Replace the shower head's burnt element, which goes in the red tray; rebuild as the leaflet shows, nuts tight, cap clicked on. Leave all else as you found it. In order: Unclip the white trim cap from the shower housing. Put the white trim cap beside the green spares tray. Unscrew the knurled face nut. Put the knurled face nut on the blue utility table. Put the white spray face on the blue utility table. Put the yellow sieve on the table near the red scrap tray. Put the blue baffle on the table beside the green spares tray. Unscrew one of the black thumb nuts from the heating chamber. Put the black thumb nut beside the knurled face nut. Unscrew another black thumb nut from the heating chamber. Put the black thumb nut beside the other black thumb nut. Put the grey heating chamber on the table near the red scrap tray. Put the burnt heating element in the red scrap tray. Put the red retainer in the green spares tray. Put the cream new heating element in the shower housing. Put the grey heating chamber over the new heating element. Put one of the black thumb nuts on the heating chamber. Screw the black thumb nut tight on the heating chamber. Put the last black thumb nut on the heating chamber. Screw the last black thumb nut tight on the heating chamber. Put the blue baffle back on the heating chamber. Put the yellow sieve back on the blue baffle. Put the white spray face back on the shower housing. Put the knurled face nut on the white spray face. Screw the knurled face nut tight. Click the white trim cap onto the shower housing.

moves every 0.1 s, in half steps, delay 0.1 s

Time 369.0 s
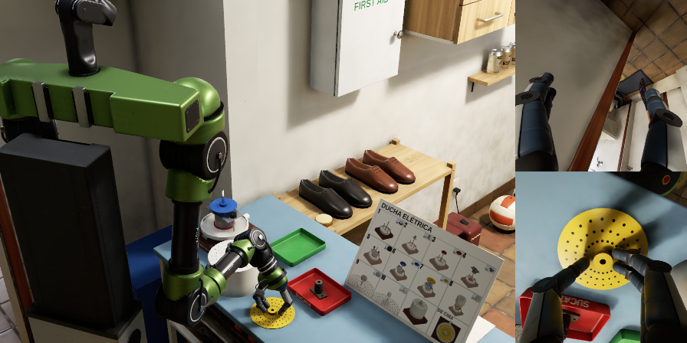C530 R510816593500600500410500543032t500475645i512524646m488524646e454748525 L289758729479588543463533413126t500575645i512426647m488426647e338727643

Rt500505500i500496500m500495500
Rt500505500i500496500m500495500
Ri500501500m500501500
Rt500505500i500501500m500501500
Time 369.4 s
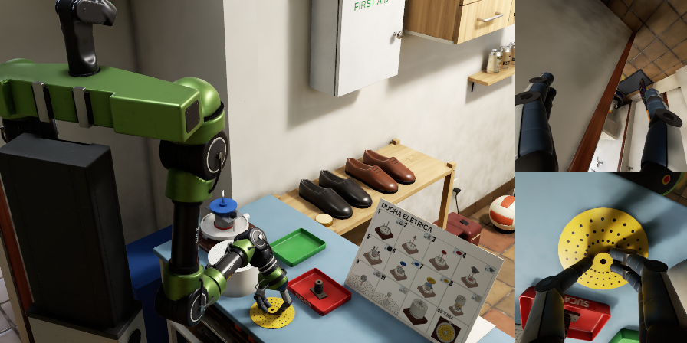C530 R510816593500600500410500543023t500480646i512520647m488519647e454748525 L289758729479588543463533413126t500575645i512426647m488426647e338727643

Rt500503499i500498499m500497499
Rt500507497i500492498m500492498
Rt500511495i500487496m500487496
Rt500512495m500487496
hold
R501500497m500489497
R501498497
R501496497
hold
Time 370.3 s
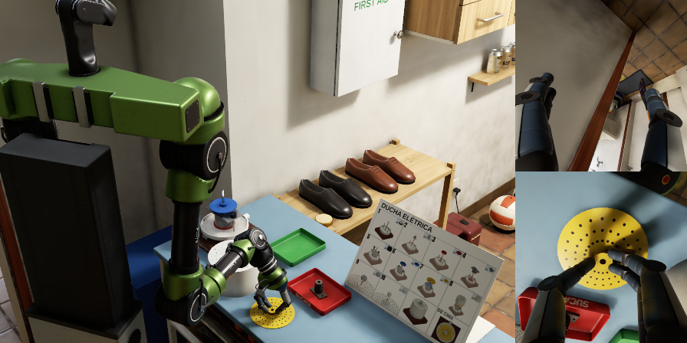C530 R510816593500600500410500543017t500483645i512518646m488517646e454748525 L289758729479588543463533413126t500575645i512426647m488426647e338727643

R501494497
R501492497
R501488497
R502484496
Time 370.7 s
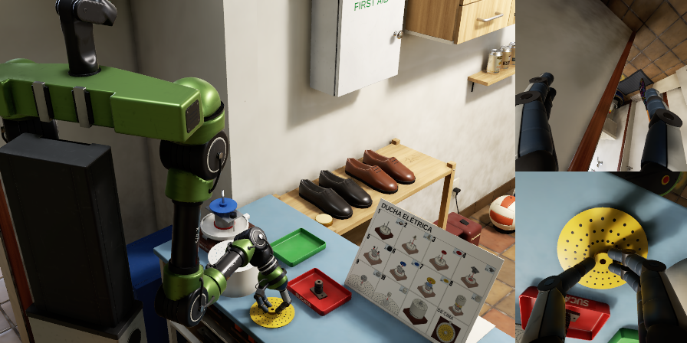C530 R510815593500600500410500543017t500483645i512518646m488517647e454748525 L289758729479588543463533413126t500575645i512426647m488426647e338727643

R502478496
R502472496
R501468497
R501476497
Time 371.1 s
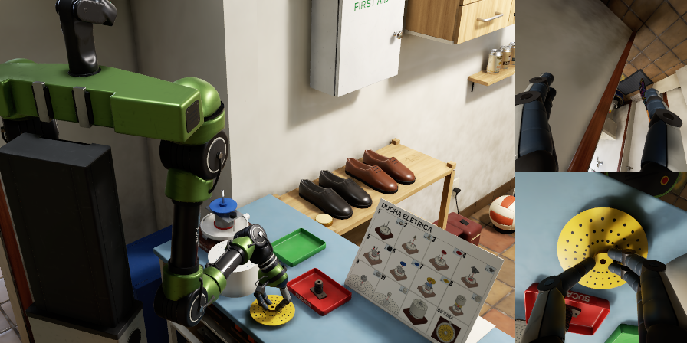C530 R510812593500600500410500543017t500483645i512518646m488517647e454748525 L289758729479588543463533413126t500575645i512426647m488426647e338727643

hold
hold
R502498499
hold
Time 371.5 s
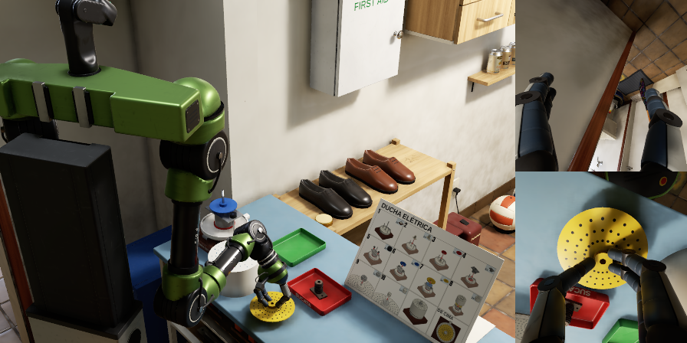C530 R510809593500600500410500543017t500483645i512518646m488517647e454748524 L289758729479588543463533413126t500575645i512426647m488426647e338727643

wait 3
R501480497
R501456497500498500500
R501418497500494500500
R501388497500490500500
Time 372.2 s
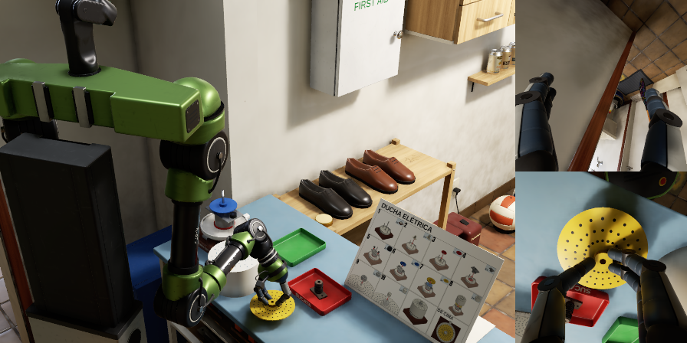C530 R510807593500600500410500543017t500483645i512518646m488517647e454748524 L289758729479588543463533413126t500575645i512426647m488426647e338727643

R501366497502484499500
R501354497503480498500
R500348500506476494500
R496348509506472491500
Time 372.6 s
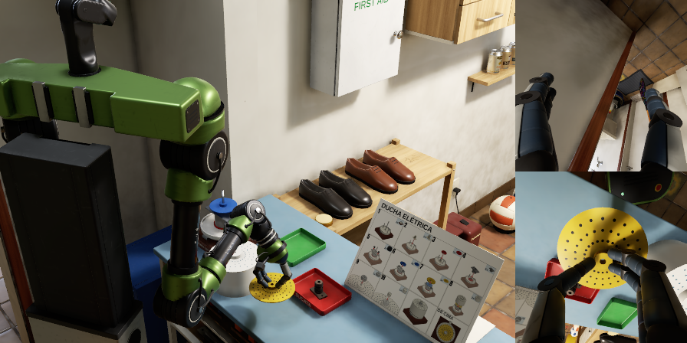C530 R510788593501600501407500536017t500483645i512518646m488517647e454747524 L289758729479588543463533413126t500575645i512426647m488426647e338727643

R487360532509470488500
R473378559509468488500
R460408591509468488500
R450438613508468490500
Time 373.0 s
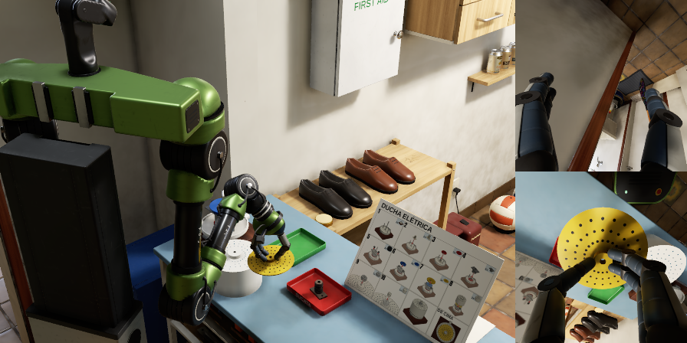C530 R508766598506600506403505522017t500483645i512518646m488517647e457749527 L289758729479588543463533413126t500575645i512426647m488426647e338727643

R445464628506470494500
R442478634505472497500
R441484637504472500500
R440486638504474502500
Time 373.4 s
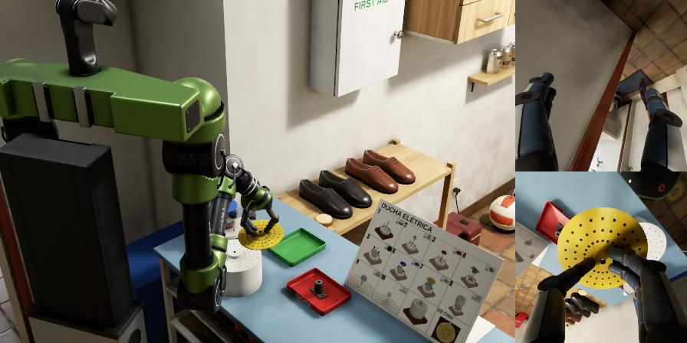C530 R500758617510599510401509506017t500483645i512518646m488517647e465751541 L289758729478588543463533413126t500575645i512426647m488426647e338727643

R440488638502474503500
R440488638500476504500
R440488638500478504500
R442488639499480506500
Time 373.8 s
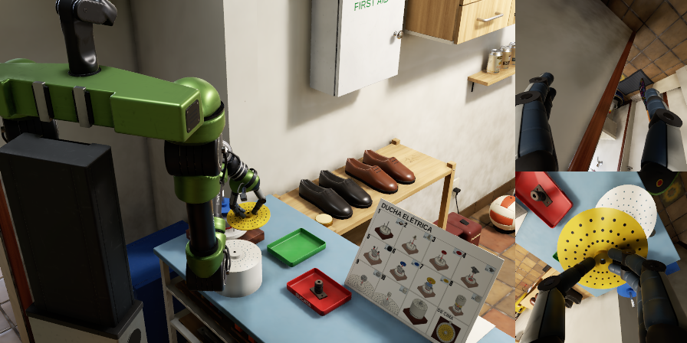C530 R491756639508599512401509492017t500483645i512518646m488517647e466751559 L289758729478588543463533413126t500575645i512426647m488426647e338727643

R442488639497482507500
R442488639494484506500
R442488639493486507500
R442492639493488507500t500511496m500489495
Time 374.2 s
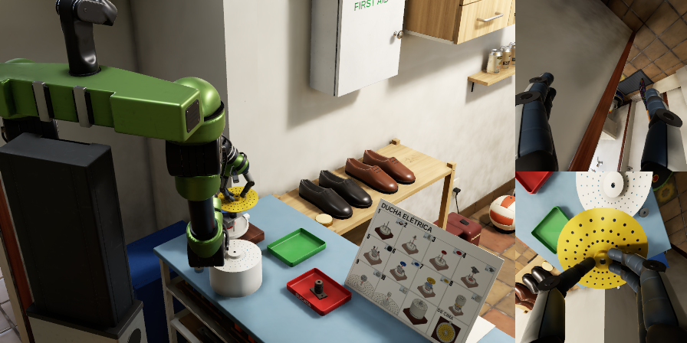C530 R481754661504599510402506481017t500483645i512518646m488517647e465746579 L289758729478588543463533413126t500575645i512426647m488426647e338727643

R445502632491492508500
R450516620490494506500
R463534589490498506500
R477544554
